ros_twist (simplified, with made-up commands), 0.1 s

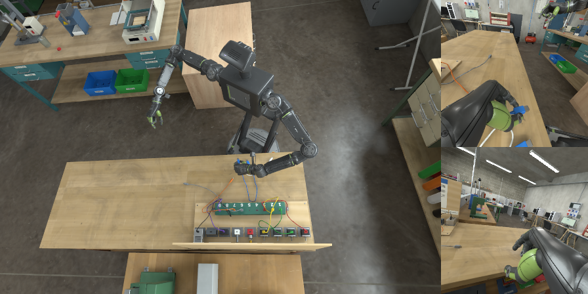R 497 -386 226, 41 45 -79, 89 0 46, 22, tips 15 21 124, 15 72 126, 6 43 74, -10 40 66, -21 39 59. L 361 157 46, -43 -51 -75, -76 65 0, 5, tips 16 -32 124, 16 -58 126, 6 -45 63, -10 -42 57, -22 -41 52. Base. Camera 772 593 1492, -27 -37 -89, -60 78 -15

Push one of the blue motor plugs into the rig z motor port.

right_twist: {linear: {x: 0.000, y: 0.000, z: 0.000}, angular: {x: 0.00, y: 0.00, z: 0.00}}
right_gripper: {position: 0.022}
right_thumb: {thumb_x: 0.000, thumb_y: 0.000, thumb_z: 0.000}
right_index: {index_x: 0.000, index_y: 0.000, index_z: 0.000}
right_middle: {middle_x: 0.000, middle_y: 0.000, middle_z: 0.000}
right_ring: {ring_x: 0.000, ring_y: 0.000, ring_z: 0.000}
right_little: {little_x: 0.000, little_y: 0.000, little_z: 0.000}
left_twist: {linear: {x: 0.005, y: 0.021, z: 0.096}, angular: {x: 0.27, y: -0.22, z: -0.05}}
left_gripper: {position: 0.000}
left_thumb: {thumb_x: 0.000, thumb_y: 0.000, thumb_z: 0.000}
left_index: {index_x: 0.000, index_y: 0.000, index_z: 0.000}
left_middle: {middle_x: 0.000, middle_y: 0.000, middle_z: 0.000}
left_ring: {ring_x: 0.000, ring_y: 0.000, ring_z: 0.000}
left_little: {little_x: 0.000, little_y: 0.000, little_z: 0.000}
cmd_vel: {linear: {x: 0.000, y: 0.000}, angular: {z: 0.00}}
